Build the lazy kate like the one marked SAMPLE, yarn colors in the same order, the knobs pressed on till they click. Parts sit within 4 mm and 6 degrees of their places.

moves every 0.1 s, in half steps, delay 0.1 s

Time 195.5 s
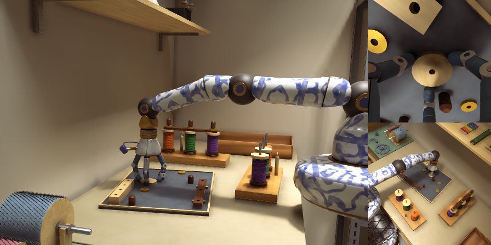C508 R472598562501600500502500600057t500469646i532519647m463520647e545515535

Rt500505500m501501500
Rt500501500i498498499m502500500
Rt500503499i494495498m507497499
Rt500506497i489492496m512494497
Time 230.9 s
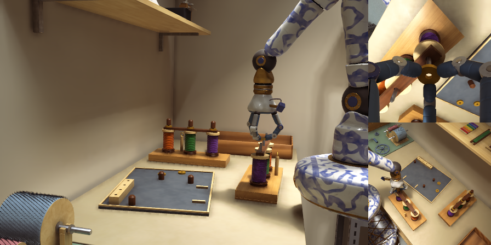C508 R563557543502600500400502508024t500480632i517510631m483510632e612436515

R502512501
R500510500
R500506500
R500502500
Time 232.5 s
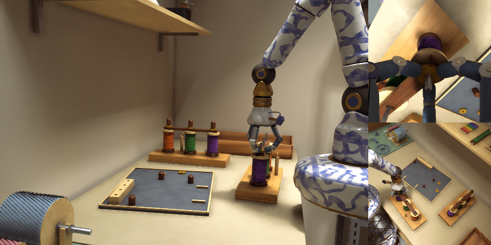C508 R564567543502600499400502508024t500480632i516510631m482509632e607439522

Rt500503499i496498499m504497498
Rt500499500i501500500m499500500
Rt500498500i501501500m499501500
Rt500498500i502501500m498501500
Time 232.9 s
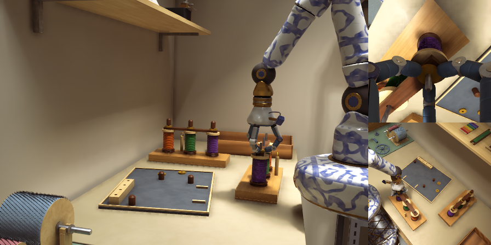C508 R564566543502600499400502508025t500479632i517510632m482510632e607439522

Rt500497500i502501500m498501500
Rt500495501i504503500m495503500
Rt500496500i504503500m495504500
Ri504502501m495504501
Rt500499500m496503501
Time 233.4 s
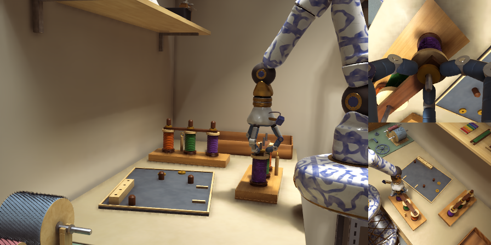C508 R564567543502600499400502508034t500474633i521512632m478512632e607439522

R500496500
R500478500i502501501
R500454500m500500501
R501434498m502499500
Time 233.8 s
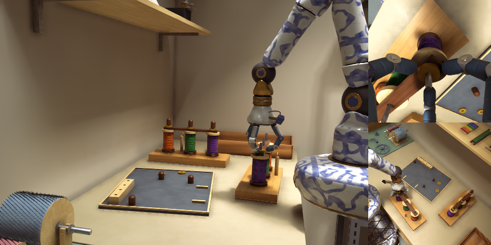C508 R564565543502600499400502508039t500473633i523513633m475515632e608438521

R500426500
R500440500
R500460500
R499482502
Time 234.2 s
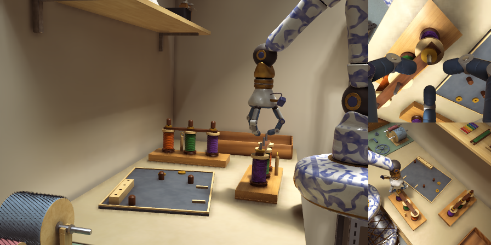C508 R564551543501600500400501508039t500473633i524514633m476514633e616436510

hold
R500498500
hold
B500499500
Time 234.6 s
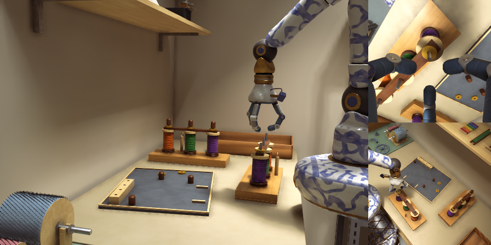C508 R564549543502600500400502508039t500473633i524514633m476514633e617435509

B500492500
B500480500
B500468500
B501462500
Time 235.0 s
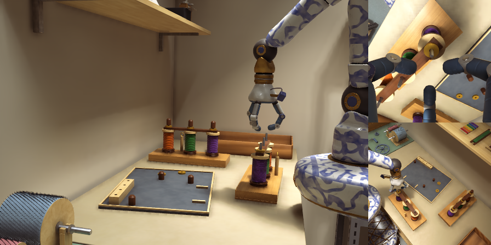C508 R564549546502600500400502508039t500473633i524514633m476514633e618435512

B501465500
B501475500
R499500497
hold
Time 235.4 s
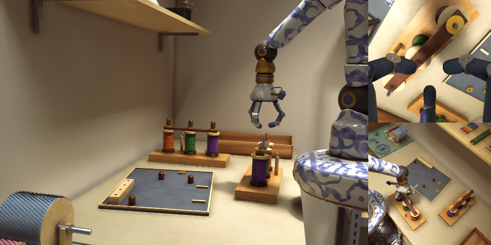C508 R568549561502600499400502508039t500473633i524514633m476514633e621435526

hold
hold
hold
hold
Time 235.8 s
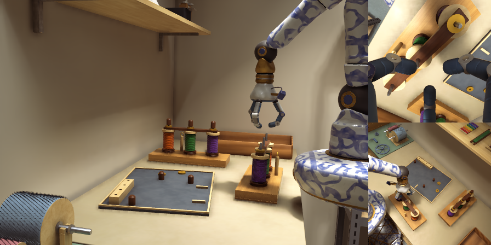C508 R568549560502600499400502508039t500473633i524514633m476514633e621435526

R497502501t500499500
R480508506t500498500i501501500m499501500
R459518515
R432532525
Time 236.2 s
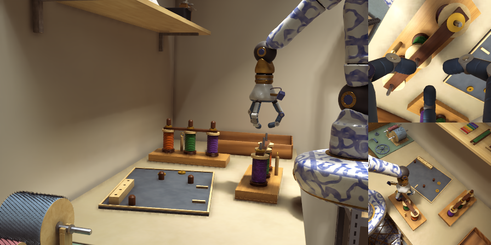C508 R567549561502600500400502508039t500472633i524514633m476514633e620436528

R412540531i501500500m499500500
R400546533
R400546533
R400546533
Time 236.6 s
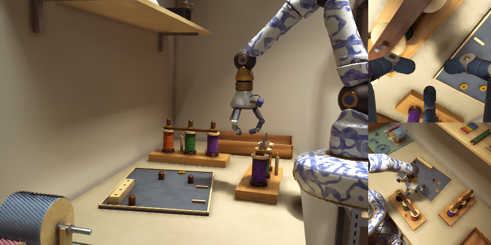C508 R550557567502600499400502508042t500471633i525514633m475514633e606441544

R400546533
R400546535
R398546534
R400546533
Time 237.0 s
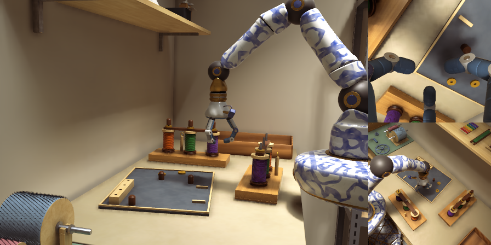C508 R529567574503600499400503508042t500471633i525514633m475514633e588453556

R400546533
R400546535
R400544535
R400544535502500505500
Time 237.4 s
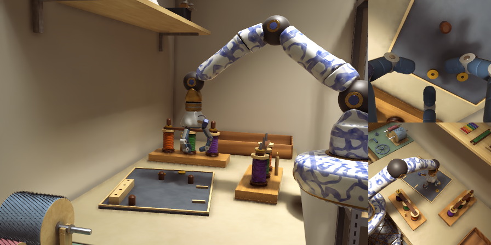C508 R508577581503600499400503508042t500471633i525514633m475514633e573470562

R402546534
R415548528
R431550522
R456540516
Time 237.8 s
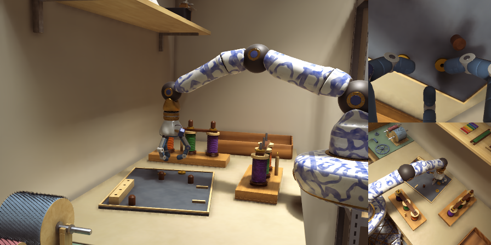C508 R489587587502600499400502508042t500471633i525514633m475514633e559494563

R474530508
R489514504
hold
hold
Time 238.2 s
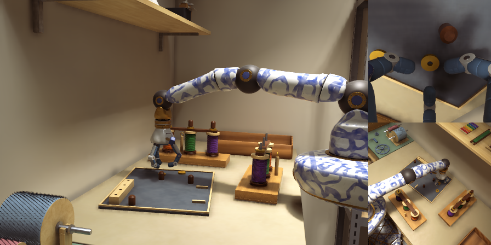C508 R482594589501600500400501508042t500471633i525514633m475514633e555508561

hold
hold
R500512500
R498524499
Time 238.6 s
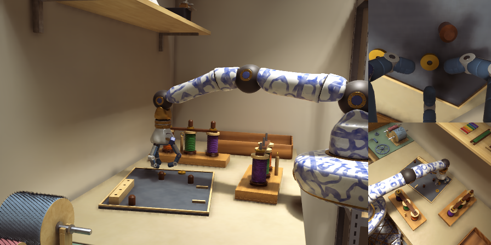C508 R482594589501600500400501508042t500471633i525514633m475514633e555508561

R498534499
R500534500
R500528500
R500518500
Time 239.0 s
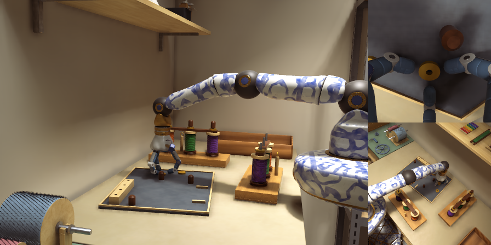C508 R482601589501600500400501508042t500471633i525514633m475514633e554512561

R500510500
hold
hold
Rt500503500i498499500m502499500
Rt500506500i496498500m504498500
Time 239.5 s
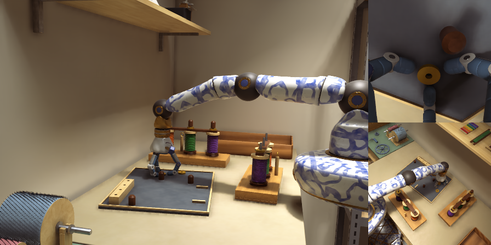C508 R482602589500600500400500508042t500471633i525514632m475514632e554514561

hold
Ri496498500m504498500
Rt500503500i496498500m504498500
Ri496498500m504498500
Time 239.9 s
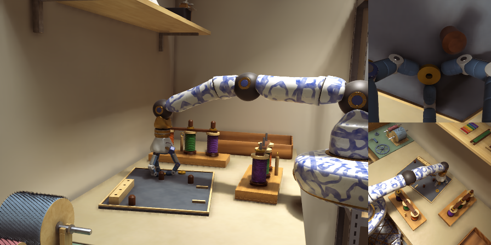C508 R482602589501600500400501508033t500476632i522512632m479512632e554514561

Rt500503500i496498500m504498500
Rt500503500i496498500m504498500
Rt500503500i496498500m504498500
Rt500499500i499500500m500499500
Rt500503497i494497496m506496496
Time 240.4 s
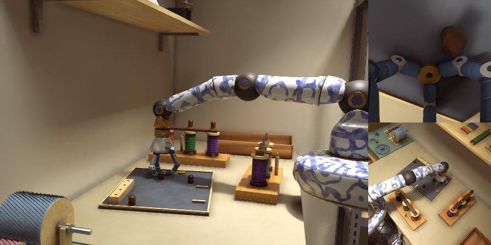C508 R482602589501600500400501508025t500479633i518510633m482510633e554514561

Rt500508495i489494492m512493492
R501500498t500511493i485491489m516491489
R500486500m514492490
R500468500
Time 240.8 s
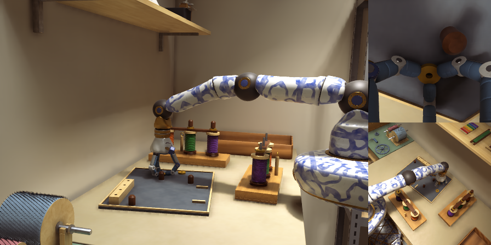C508 R482602589501600500400501508024t500479632i517509631m484509631e554514561

R507450499
R519438495
R546438490
R573440482e554372517
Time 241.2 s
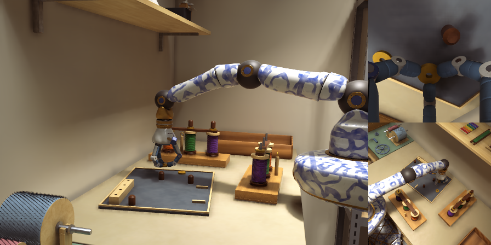C508 R485592589500600500400500508024t500479632i517509631m484509631e556504562

R593446477
R597450477
R598452475
R596454476
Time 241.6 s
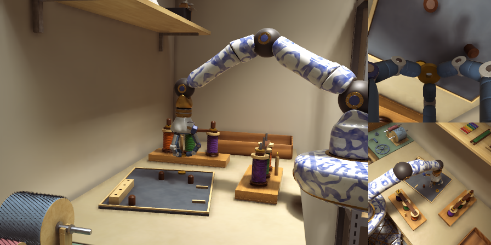C508 R503581584500600500400500508024t500479632i517509631m484509631e568478564

R596454476
R596452476
R596452476
R596452476
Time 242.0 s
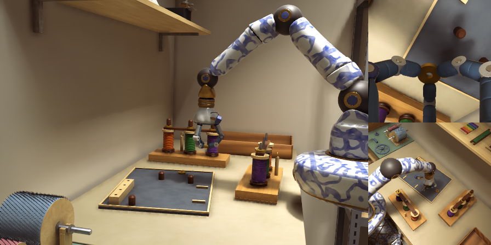C508 R523571579500600500400499508024t500479632i517509631m484509631e583460560

R594454476
R596454476
R596452476
R594452476
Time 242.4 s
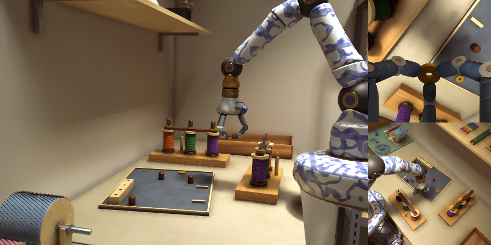C508 R544561574500600500400499508024t500479632i517509631m484509631e599446551

R593454477
R593458477
R583478480
R566500483499498497500
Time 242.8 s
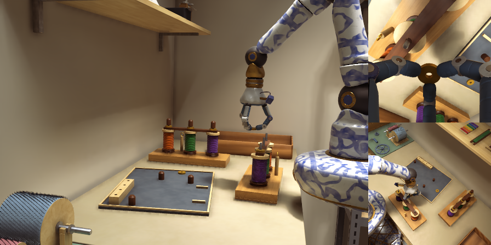C508 R563552569500600500400500508024t500479632i517509631m484509631e615438537

R543514491
R524518495
R510512498
hold
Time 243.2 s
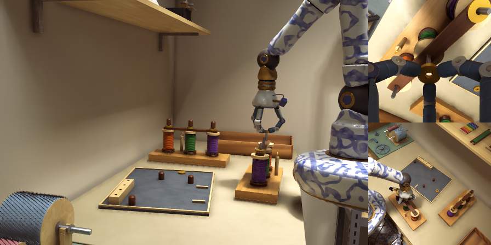C508 R571555567501600500400501507024t500479632i517509631m484509631e619436532

hold
R499500502
R499502502
R497510501499500497500
R497518503498500495500
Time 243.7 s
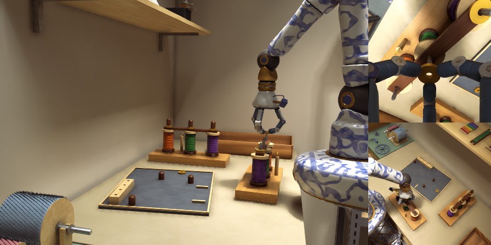C508 R571555567501600500400501507024t500479632i517509631m484509631e619436532

R497520503
R499516502
R501512498
R500510500
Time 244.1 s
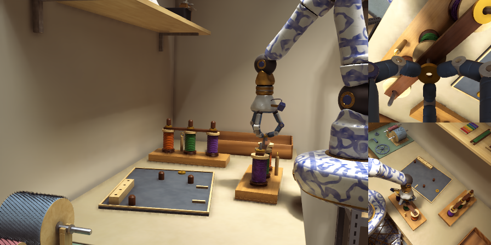C508 R571559567503600499400503507024t500479632i517509631m484509631e616438536

R500506500t500511493m513492491
hold
R500500500
hold
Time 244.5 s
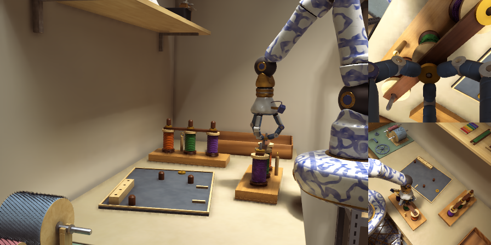C508 R571561567503600499400503507024t500479632i517509631m484509631e615438537

R500502500
R500514500
R500526500
R500528500
R500522500
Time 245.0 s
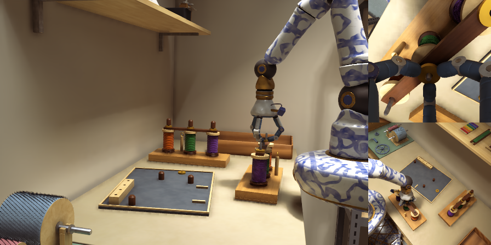C508 R571563567503600499400503507024t500479632i517509631m484509631e614439539

R500512500
hold
hold
hold
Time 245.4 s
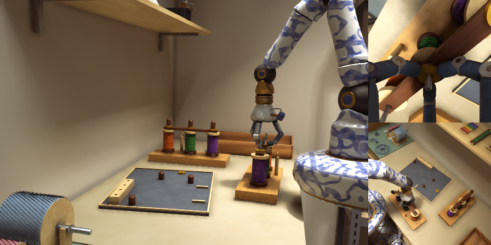C508 R571567567503600499400503507024t500479632i517509631m484509631e612439542

R500500500t500506497i493496496m507495496
Rt500499500i499500500m501500500
Ri501500500m499500500
Rt500498500i502501500m498501500
Rt500498500i502501500m498501500
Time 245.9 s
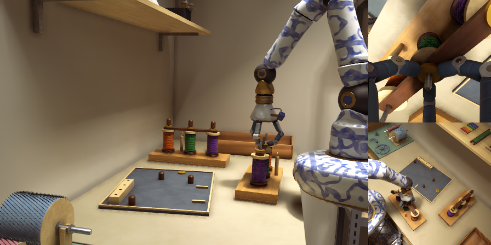C508 R571567567503600499400503507026t500478632i518509632m482510632e612439542

Rt500497500i502502500m498502500
Rt500494500i506504500m494504500
Ri506504501m493504501
Rm495503501
Ri503502501m496502501
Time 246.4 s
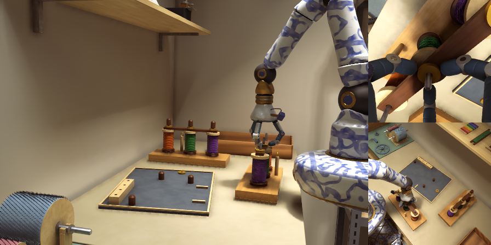C508 R571567567503600499400503507037t500472632i522512632m478513632e612439542

R502490501t500500501i503502501
R500472500m499501500
R497446501i501501500
R489420504500498500500
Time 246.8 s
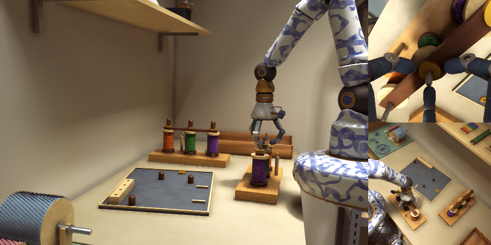C508 R571564567503600499400503507043t500471633i526515633m474515632e613439540

R468430512500494500500i499500500
R439468526500486500500
R417508536498482499500e455520574
R409534539499480502500
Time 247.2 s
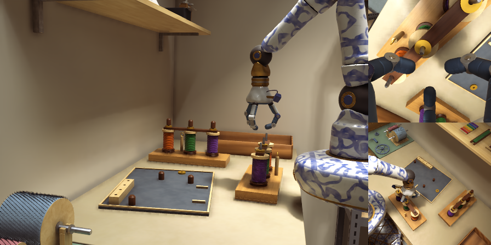C508 R565552570503600499400503502042t500471633i525515632m475515632e616437536

R411544538501482503500
R412548536501482503500
R412550536501480503500
R412550536501480503500
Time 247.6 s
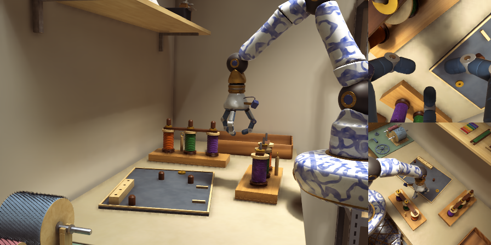C508 R546560578503600499401503489042t500471633i525515632m475515632e602446553

R412548536501480503500
R411548538501482503500
R411550538503482503500
R412552536503482503500
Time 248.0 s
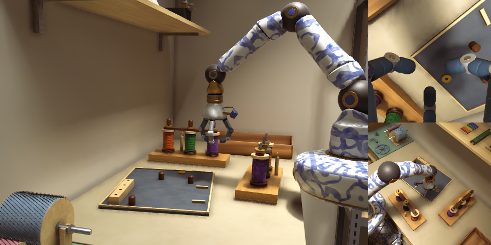C508 R528570585503600499403502475042t500471633i525515632m475515632e588459564

R416556533501482503500
R420562533501486503500
R433566529503490503500
R449562521503494503500
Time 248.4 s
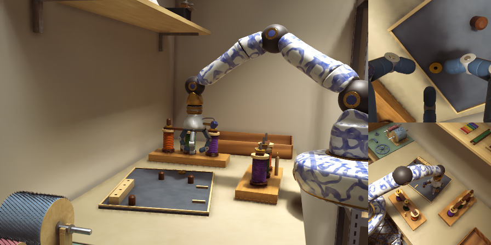C508 R510582593502600499407502464042t500471633i525515632m475515632e575476570

R465550515
R475538511
R486522507
R495508502
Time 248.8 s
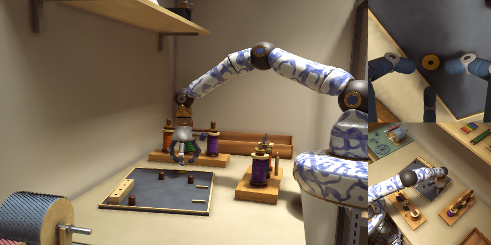C508 R501593596501600500408501461042t500471633i525515632m475515632e567490572

hold
hold
hold
R500512496t500501500
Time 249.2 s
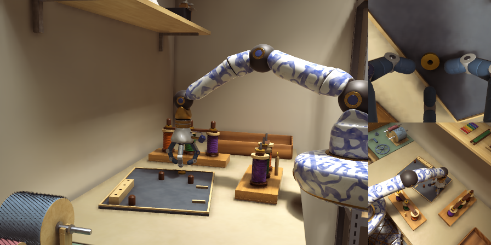C508 R501594596501600500408501461042t500471633i525515632m475515632e567490572

R499524493500498500500t500504498i495497498m505497498
R499532493t500503500i498499500m502499500
R499532497t500503499i497498499m503498499
R501528498t500506497i492495496m508495496
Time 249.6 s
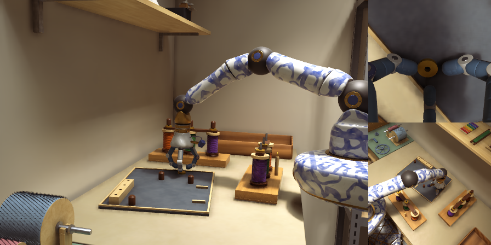C508 R501599595501600500408501460036t500474632i523513632m477513632e566492572

R500520500t500500499i499499500m501499500
R500510500t500503499i495497498m505497498
Rt500496503i504502503m496502504
Rt500497502m496502503
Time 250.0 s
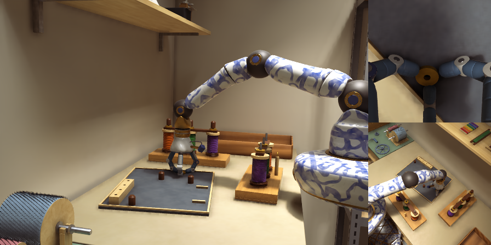C508 R501602595501600500408501460028t500477631i518511630m481511630e565495572

Rm495503503
Rt500502501i499499501m500500502
Rt500505501i497498501m503498501
Rt500506501
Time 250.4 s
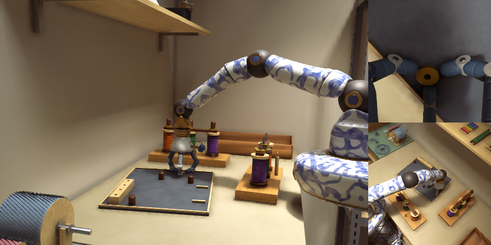C508 R501602595501600500408501460032t500476632i520512632m479512632e565495572

Rt500505500i496498500m504498500
Rt500499500i496498500m505497500
Ri496498500m500499500
Rt500501499i498499499m503498499
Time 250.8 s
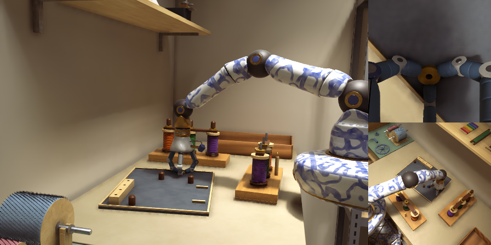C508 R501602595501600500408501460025t500479633i517509633m481511633e565495572

Rt500507496i492496495m509495495
Rt500512493i487493490m515492490
Rt500512493i486492489m516491489
R502500501
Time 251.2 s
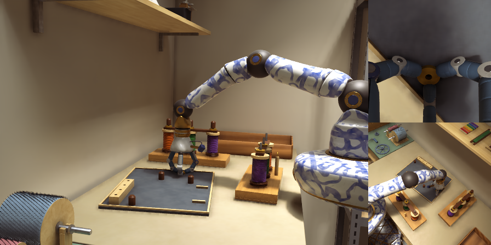C508 R501602595501600500408501460023t500480632i516509632m482510632e565495572

R502484501
R507464499
R527442499
R551428498
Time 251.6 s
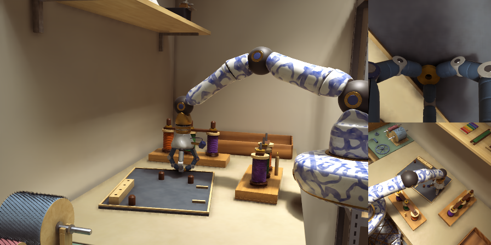C508 R503595595501600500408501460023t500480632i516508632m482510632e568489572

R576428496
R592434494e573410503
R598440495
R598442495
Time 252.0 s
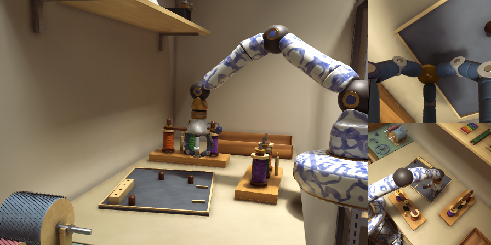C508 R518583594500600501408500460023t500480632i516508632m482510632e578474572

R599440493
R601440494
R601440494
R601442494
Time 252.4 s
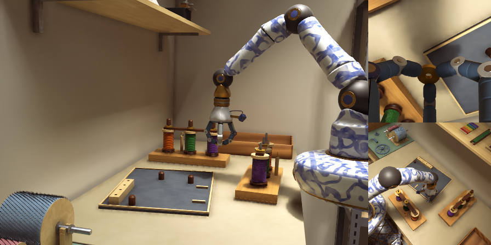C508 R538571593500600501408500460023t500480632i516508632m482510632e594458568

R598442495
R598442495
R600440496
R596444494
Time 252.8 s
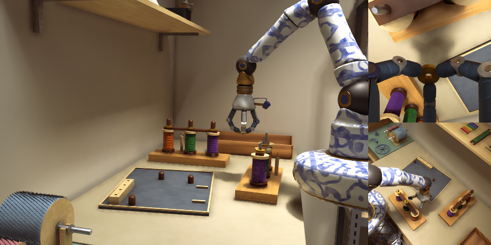C508 R559559592500600501408500460023t500480632i516508632m482510632e610445558

R587466495
R576490496
R553508499499500497500
R531516498i486492490m514490490
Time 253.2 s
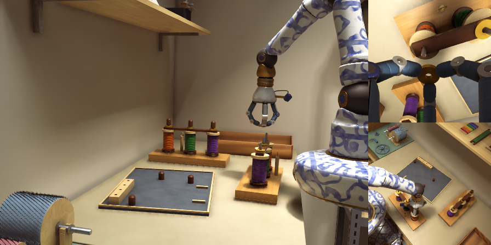C508 R576553591500600500408500460023t500480632i516508632m482510632e620439546

R513514499
hold
R500500500
hold
hold
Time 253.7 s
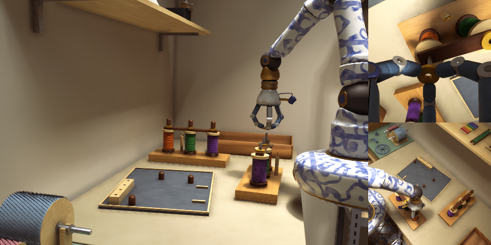C508 R579555591501600500408501460023t500480633i516508632m482510632e620439546

R498508499
R499516497
R499518497
R498514499
